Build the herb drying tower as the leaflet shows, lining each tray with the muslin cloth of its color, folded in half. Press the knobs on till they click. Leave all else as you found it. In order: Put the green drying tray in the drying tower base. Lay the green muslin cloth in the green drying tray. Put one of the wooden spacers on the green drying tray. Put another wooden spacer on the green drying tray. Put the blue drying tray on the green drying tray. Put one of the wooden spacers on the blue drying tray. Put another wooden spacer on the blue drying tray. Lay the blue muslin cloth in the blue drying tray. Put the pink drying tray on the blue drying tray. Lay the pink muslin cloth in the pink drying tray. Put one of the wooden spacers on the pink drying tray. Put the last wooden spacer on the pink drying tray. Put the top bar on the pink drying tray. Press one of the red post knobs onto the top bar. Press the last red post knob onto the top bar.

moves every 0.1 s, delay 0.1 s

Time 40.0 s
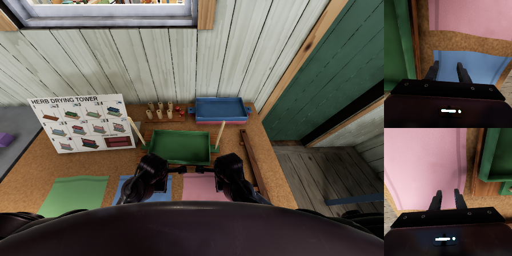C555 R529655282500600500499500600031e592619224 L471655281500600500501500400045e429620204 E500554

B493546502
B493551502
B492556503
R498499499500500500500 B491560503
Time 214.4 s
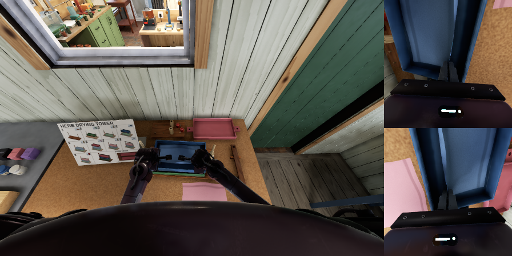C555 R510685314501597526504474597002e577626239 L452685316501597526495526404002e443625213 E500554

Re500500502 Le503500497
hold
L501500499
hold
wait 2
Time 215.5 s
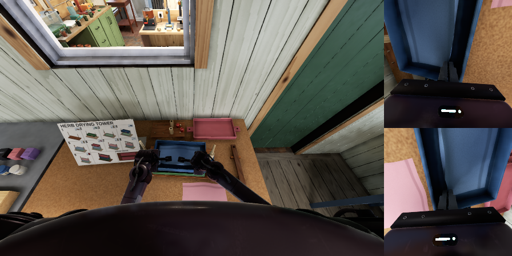C555 R509686312501597526504474596002e578625239 L452686315501597526495526403002e443625212 E500554

hold
R502500500500500500514 L501500499500500500514
hold
hold
hold
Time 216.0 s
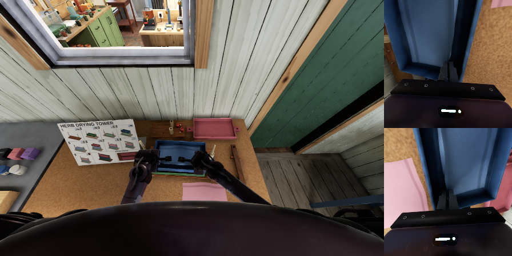C555 R510686313501597526504474596012e578625239 L452686315501597526495526403002e443625212 E500554

hold
hold
hold
R501500499
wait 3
Re495501499
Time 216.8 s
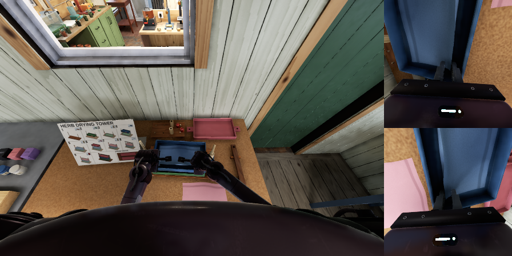C555 R510686313501597526504474596016e578625239 L452686315501597526495526403016e443625211 E500554

hold
R500499498 L502498499
R501496498 L502496498
R502491497 L501494498
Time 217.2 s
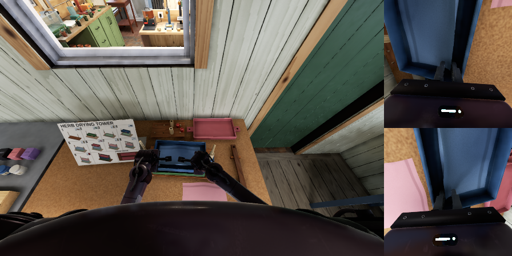C555 R509686313501597526504474596016e577626238 L452686315501597526495526403016e443625212 E500554

R502486495 L501491497501500500500
R502481492499501501500 L501487496
R501478490 L501484494
R501476488498500500500 L501483493499500500500
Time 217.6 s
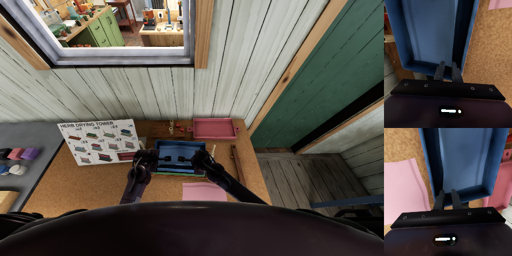C555 R510680311501597526505474597016e578625236 L452682314501596526495526404016e443624210 E500554

R504477486497499500500 L501483492
R508480485497499500500 L501484492499500500500
R513484484497499500500e505499492 L501484491498500500500
R517487483497499500500e507498489 L500485489498499500500
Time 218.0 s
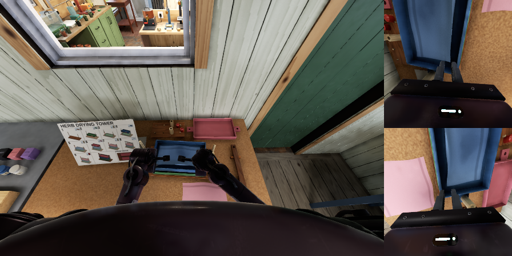C555 R511670305500598522504478597016e579625232 L452674311501597525495525403016e442623207 E500554

R519489481496498500500 L499488487498499500500
R520489481497498500500 L498490486497500500500
R520489482497498500500 L497491485497499500500
R521491486497498500500 L496492483497499501500
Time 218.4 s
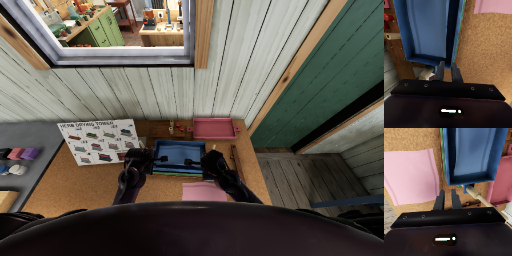C555 R519664297499599517502483598016e582623223 L451669306501598522496522402016e441622205 E500554

R523493491497499501500 L495493483497499501500
R525495496497500503500 L495494483497499500500
R526497500498500504500 L495494483497499500500
R527499503498499503500 L496494482497499500500
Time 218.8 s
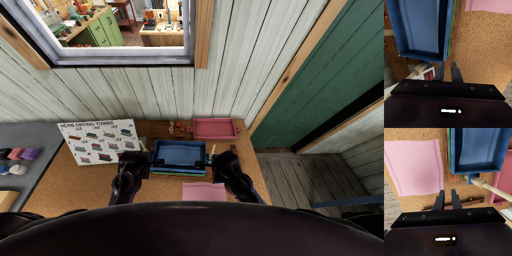C555 R529660293497599512500488599016e578621211 L448665299501598517498517402016e441620200 E500554

R528499504498500503500 L496494482497499500500e511493487
R528498504498500504500 L495493483497499501500e511493488
R528498503499500504500 L496493483497499501500e509493489
R528499503499500503500 L496494483497499500500e509493489
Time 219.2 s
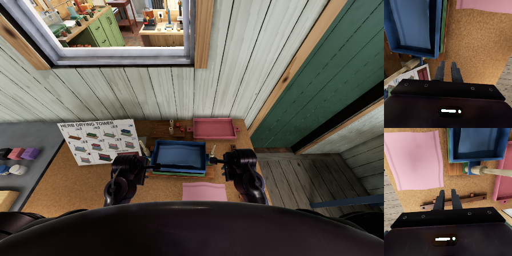C555 R540659295490599509501491600016e562621203 L445663291500599513499513401016e443617195 E500554

R529499503498500503500 L496494483497499500500
R527499503498500503500e483504513 L496494483497500500500
R523499503498500503500e495505513 L497495486497500500500
R518499502499500502500e503505511 L498496489
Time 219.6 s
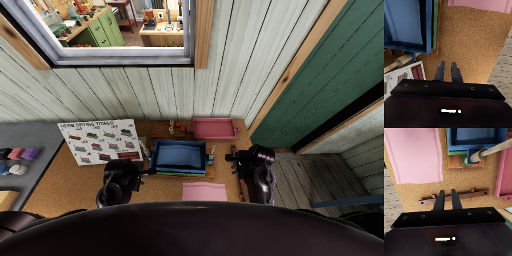C555 R552659296485599507501493600016e548621205 L443660284500600508500508400016e445613190 E500554

R513500501499500501500e505503506 L499497492499499501500
R508500500e505502503 L500498495499499501500
R504500500500500500500e505501501
L501500499
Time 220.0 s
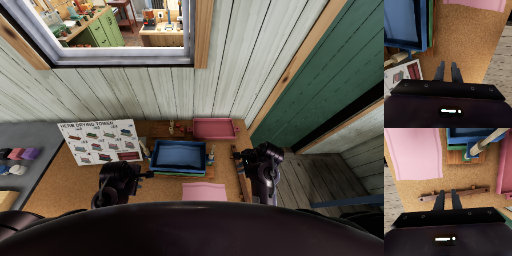C555 R557658297482598505501495600016e547623209 L442658280500600506501506400016e445612187 E500554

hold
hold
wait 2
R502500500
hold
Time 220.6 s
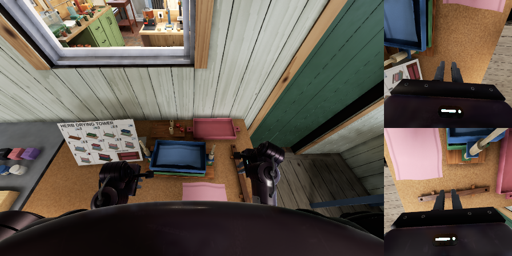C555 R558658297482598505501495600016e548623209 L442658280500600506501506400016e445612187 E500554

R502501500
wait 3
R501504499e502503499 L502503500e508504501
R501510499e502509499 L502510500e508511501
R501517499e503517499 L501517499e506518501
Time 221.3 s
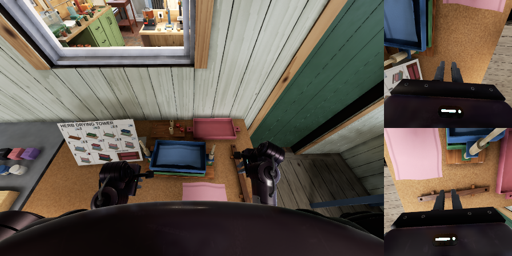C555 R558659297482598505501495600016e548623210 L442658280500600506501506400016e446612187 E500554

R501523500e503521499 L501522499e506521501
R501527500e501521498 L502526500e506522501
R502526500e500520498 L502525500e506521501
R502522499e502520498 L502522499e506521501
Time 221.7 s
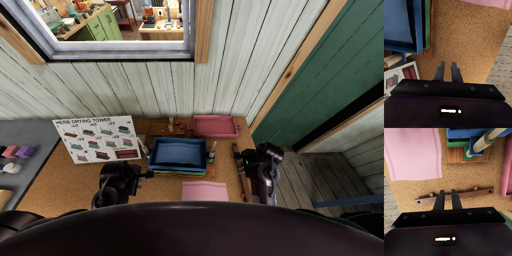C555 R558660297483598505501495600016e547623209 L442660280500600506501506400016e446612187 E500554

R501521499e503520499 L501521499e506521500
R501520499e503520499 L501520499e505521501
R501520499e503520499 L502519499e505521501
R501520500e503520499 L502519500e506521501
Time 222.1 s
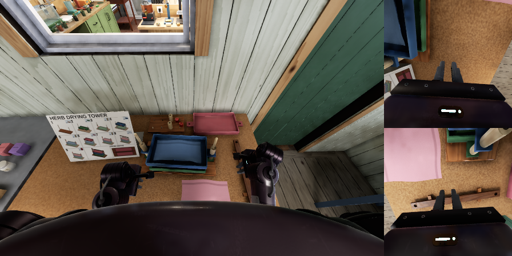C555 R558660297482598505501495600016e547623209 L441660280500600506501506400016e446612187 E500554

R501521500e503520499 L501520500e506521501
R501518499e503520499 L501518499e505521501
R501513499e505520499 L502513499e504520501
R502506499e505511500 Le505512501
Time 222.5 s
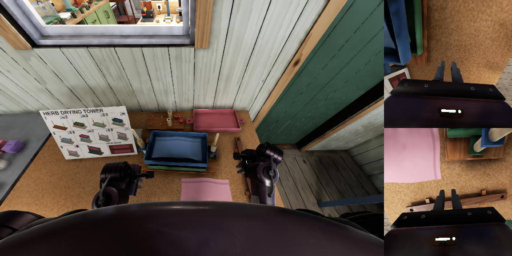C555 R558660297482598505501495600016e547623209 L441660280500600506501506400016e446612187 E500554

hold
hold
hold
hold
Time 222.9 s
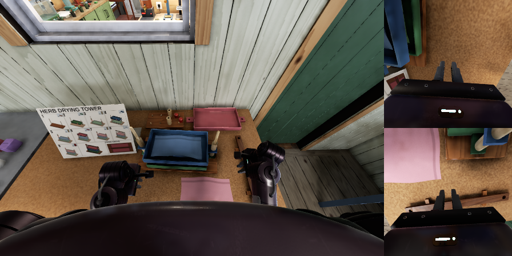C555 R558658297482598505501495600016e548623210 L442658280500600506501506400016e446612187 E500554

R502502504500500501520
R503502510500499501500
R505502517499499502500
R507503523498499503500
